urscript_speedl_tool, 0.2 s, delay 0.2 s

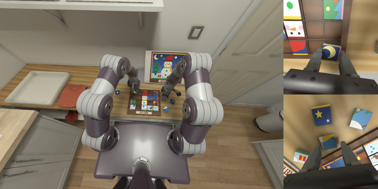R 198 713 401, 0 100 0, -44 0 -90, 53. L -63 707 469, 0 100 1, -97 0 24, 44. Base. Camera 774, 0 86 51, 100 0 0

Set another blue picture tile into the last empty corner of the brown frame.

speedl(in_tool([0.004, -0.003, 0.003, 0.03, -0.03, -0.05]), a=5) # right
rq_move(111) # right
speedl(in_tool([0.005, 0.002, 0.003, 0.00, -0.01, -0.10]), a=5) # left
rq_move(157) # left
set_base([0.000, 0.000, 0.00])
